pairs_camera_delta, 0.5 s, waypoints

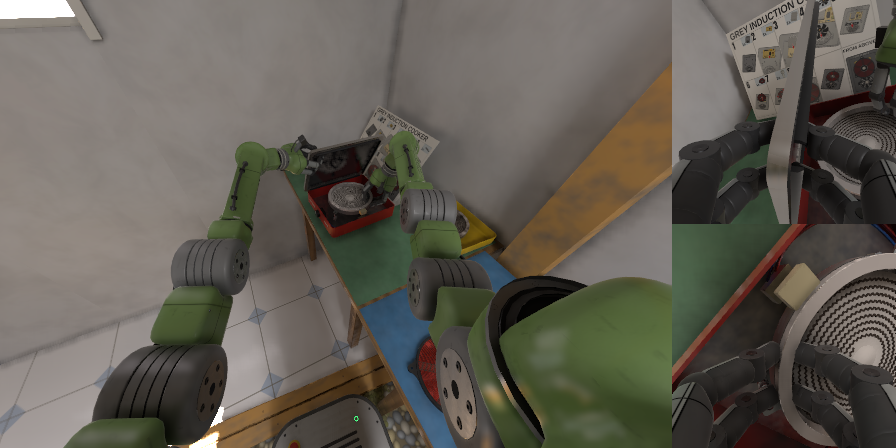R 137 -94 887, -30 58 76, -90 -44 -2, 4, tips 19 -8 146, 18 12 147, -18 10 147, -18 -10 146. L -67 -228 773, 60 -25 76, 53 84 -14, 1, tips 19 11 145, 18 -6 144, -18 -7 143, -18 10 144. Base. Head -20 46. Camera 647, 0 -69 -72

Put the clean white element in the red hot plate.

R: position x=+0 y=+8 z=+8 rotation rx=+0.2 ry=-0.3 rz=+0.2 grip=-4 thumb thumb_x=-1 thumb_y=+21 thumb_z=-11 index index_x=+0 index_y=-37 index_z=-23 middle middle_x=+0 middle_y=-35 middle_z=-21 ring ring_x=+0 ring_y=+35 ring_z=-24 | L: position x=+0 y=-1 z=-1 rotation rx=+0.1 ry=+0.0 rz=-0.1 grip=-1 thumb thumb_x=+0 thumb_y=-14 thumb_z=-8 index index_x=+0 index_y=+13 index_z=-6 middle middle_x=+0 middle_y=+15 middle_z=-7 ring ring_x=+0 ring_y=-22 ring_z=-13 | base forward=+0 left=+0 turn_left=+0.0 | head pan=+0.1 tilt=+0.0
